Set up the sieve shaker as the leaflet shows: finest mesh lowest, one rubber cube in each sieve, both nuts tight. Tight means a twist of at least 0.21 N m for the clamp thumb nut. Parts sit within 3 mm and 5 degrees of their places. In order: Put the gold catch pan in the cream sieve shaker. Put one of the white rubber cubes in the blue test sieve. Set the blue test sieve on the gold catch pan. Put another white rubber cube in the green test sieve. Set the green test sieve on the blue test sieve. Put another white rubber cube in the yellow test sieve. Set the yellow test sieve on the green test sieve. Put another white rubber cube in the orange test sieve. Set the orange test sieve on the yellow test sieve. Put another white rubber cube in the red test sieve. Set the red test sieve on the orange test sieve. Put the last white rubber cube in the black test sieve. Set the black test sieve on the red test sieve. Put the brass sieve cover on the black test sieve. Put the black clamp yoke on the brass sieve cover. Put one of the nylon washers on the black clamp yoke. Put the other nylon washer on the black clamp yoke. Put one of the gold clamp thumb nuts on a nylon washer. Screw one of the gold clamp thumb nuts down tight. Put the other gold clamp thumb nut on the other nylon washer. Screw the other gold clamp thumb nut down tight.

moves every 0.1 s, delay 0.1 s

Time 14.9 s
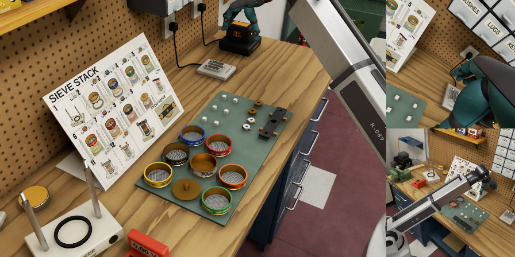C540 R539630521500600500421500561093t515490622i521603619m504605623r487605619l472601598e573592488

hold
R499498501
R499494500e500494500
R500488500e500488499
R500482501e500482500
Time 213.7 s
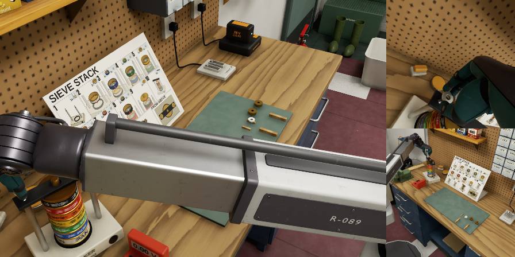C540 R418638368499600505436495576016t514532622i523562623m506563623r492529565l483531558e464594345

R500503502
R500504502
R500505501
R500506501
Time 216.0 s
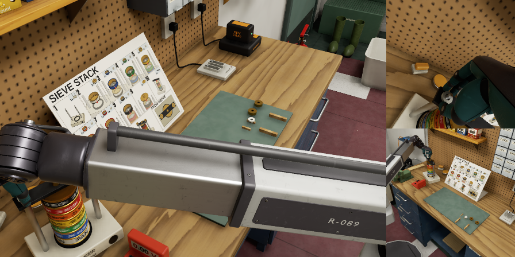C540 R418642368498600505436495576019t515530623i523564623m506564623r492529566l483531558e464598345

Rt500494500i500507500m500506500r500500503l500500504
Rt500495499i500505500l500501505
Rr500500503l500501508
Rr500500503l500501505
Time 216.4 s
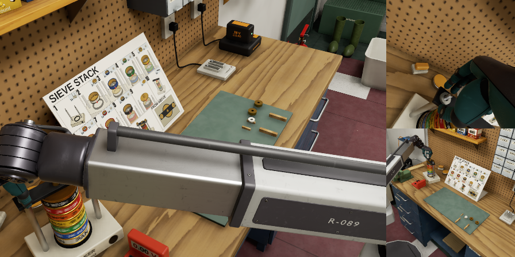C540 R418642368498600505436495576030t515525622i523570623m506570623r492529569l482531562e464598345

Rm500500499r499501503l500501504
R500498501t500499500i500502500m500502499r499501503
R501488502r499501503l500501502
R502478502499500500500r500501503l500501502
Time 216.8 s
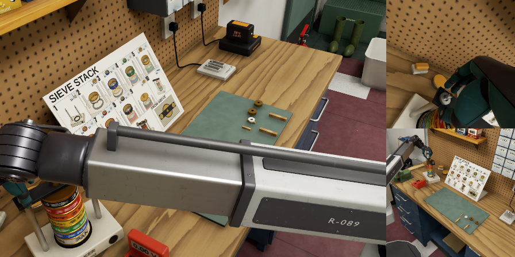C540 R418640368498600505436495576033t515524622i523571623m506572623r491530574l481532566e465596345

R506475503497500499500r500501503
R509478504495500499500r500501503
R507486503496500499500l501500503
hold
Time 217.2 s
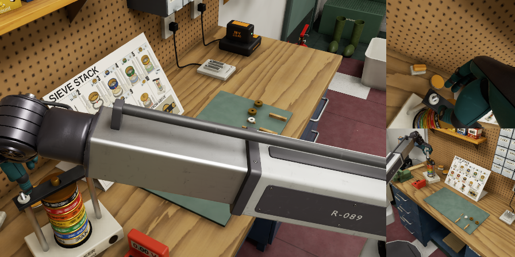C540 R421632369499600500436499577033t515524622i523572623m506572623r491531577l482533568e466588348

hold
hold
R509500510499503500500l500500501
R519500520499507500500
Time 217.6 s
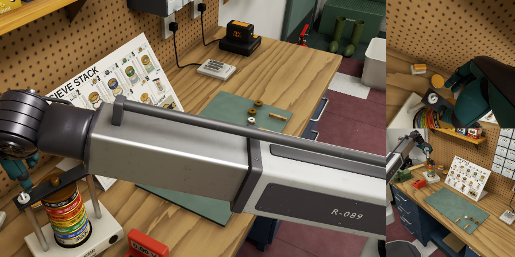C540 R422632370500600500437500578034t515524622i523572623m506572623r491531578l482533570e467588349

R529501530500511500500
R536502535500514500500
R540503538500515500500
R540505539500515499500
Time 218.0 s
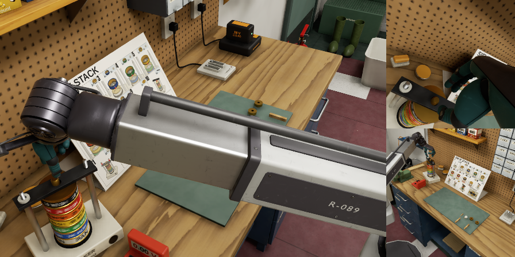C540 R437632383499600499452500588034t515524622i523572623m506572623r491531578l482532570e477589357

R540508540500515499500
R540510539500515499500
R540511539501515499500
R540513539501515499500
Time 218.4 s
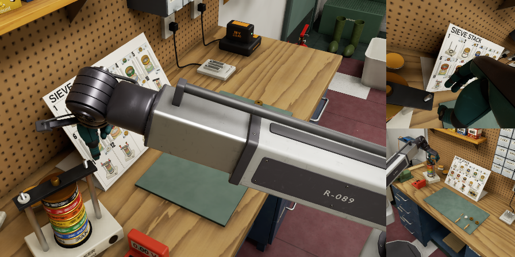C540 R452636397499600499469501595034t515524622i523572623m506572623r491531578l482532570e486591365

R539515538500515499500
R539517538500515499500
R538519538500514499500
R538520538501514499500
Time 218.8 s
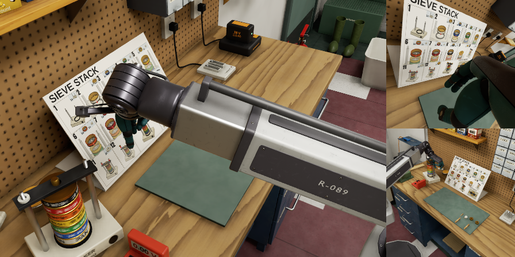C540 R470643414500600499493501600034t515524622i523572623m506572623r491531578l482532570e499598378

R538519537501514499500
R539520537500515500500
R538519537500515500500
R538520537500515499500
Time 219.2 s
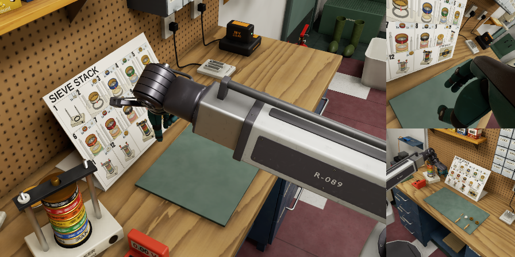C540 R486651429499600499514501599034t515524622i523572623m506572623r491531578l482532570e508605390

R538520538501514499500
R538520537501514499500
R538519537500514499500
R538519537500514499500
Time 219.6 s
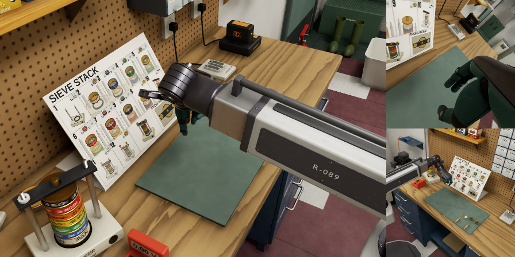C540 R503660444500600499534501594034t515524622i523572623m506572623r491531578l482532570e517612402

R537519537501514499500
R537520537501515499500
R538520537500515500500
R537520536500514500500
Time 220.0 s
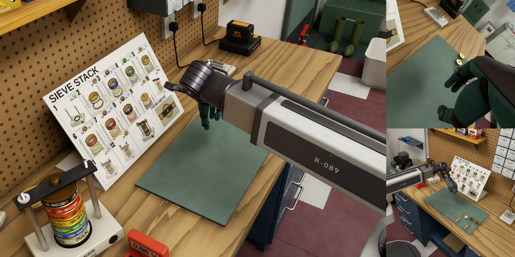C540 R519668459500600499553501585034t515524622i523572623m506572623r491531578l482532570e525618416

R537520537500514499500
R537520537501514499500
R538520537501514499500
R537520536500514499500
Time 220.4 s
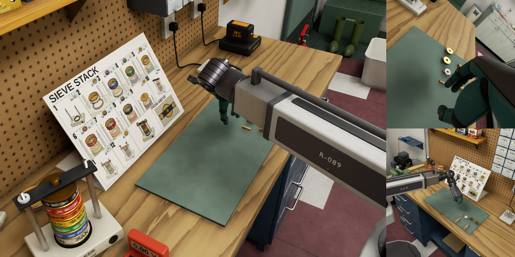C540 R535676474500600499569501573034t515524622i523572623m506572623r491531578l482532570e533625431

R536520536500514499500
R534519534501513499500
R527517526501510500500
R517513517500507500500
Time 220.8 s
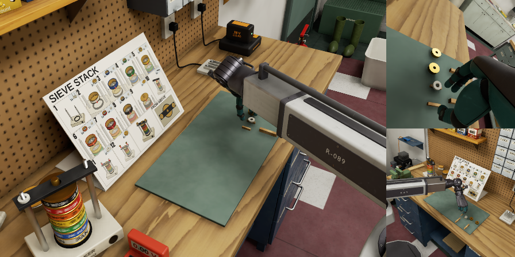C540 R548683486500600499580501560034t515524622i523572623m506572623r491531578l482532570e539631444

R508508509
hold
hold
hold
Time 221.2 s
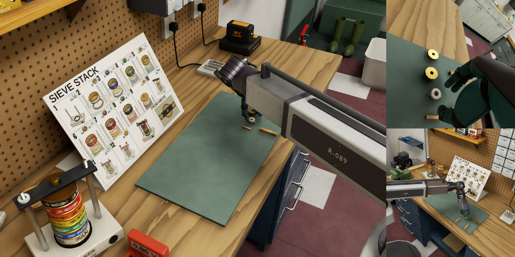C540 R551686489500600499583501556034t515524622i523572623m506572623r491531578l482532570e542634449

hold
hold
R499500500
hold
R499500500
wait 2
R499507507501500500500
R500514513
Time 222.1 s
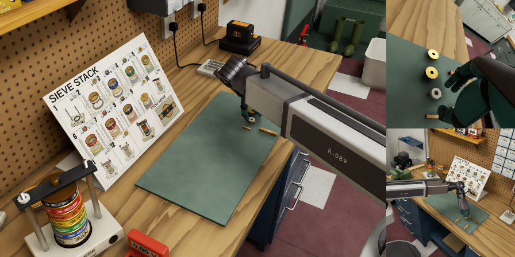C540 R551686489500600499582501557034t515524622i523572623m506572623r491531578l482532570e542634449

R500518512501500499500
R500517506
R499511502
hold
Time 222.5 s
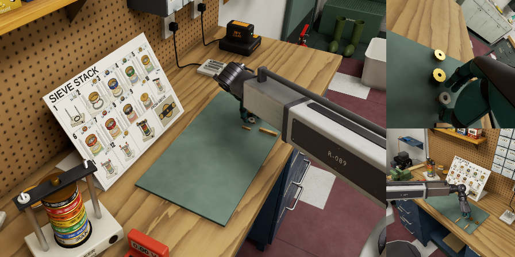C540 R551693493501600500582499557034t515524622i523572623m506572623r491531578l482532570e541639452

hold
Rt500501500m500499500
Rt500505500i500496500m500496500
Rt500508500i500493500m500492500
Rt500510500i500490499m500490500
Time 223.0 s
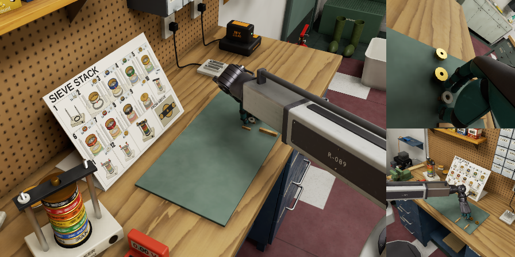C540 R551693493501600500582499557026t515528622i524568623m506568623r491531578l482532570e541640452

Rt500501500i500499500m500499500
Rt501506498i500498499m500498499r500499497l501499498
Rt501509496i499497499m500497498r500499496l501499496
Rt501509497i499495499r500499496l502499496
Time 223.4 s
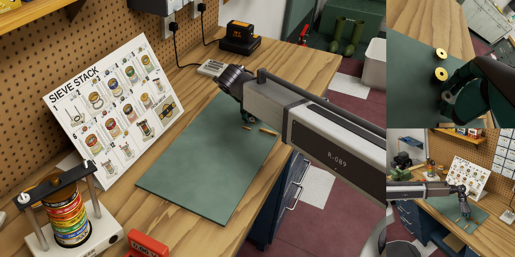C540 R551693493501600500582499557016t515534621i523564622m506564622r491531576l482532568e541640452

Rm500496499r500499496l502500496
Rr500499496l502500496
Rr500499496l501499496
Rr500499496l501499496
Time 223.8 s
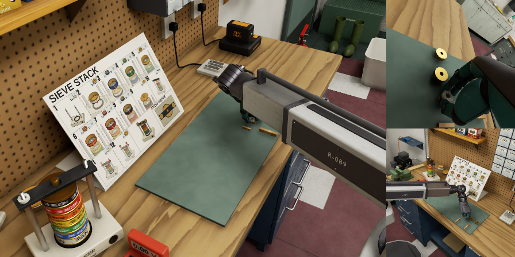C540 R551693493501600500582499557015t515534621i523564622m506564622r492530572l484531563e541640452

R500496500r500499496l500499496
R499490500
R497482498500499500500r500499496l500500498
R493475495500497500500r500500496l500501498
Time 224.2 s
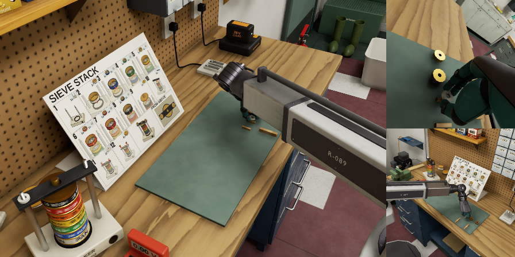C540 R551689493501600500582499557015t515534621i523564622m506564622r492528568l483530559e541637452

R483473483500492500500
R472475472500487500500r500500497
R465477466500484500500r500500497
R464477466499484500500
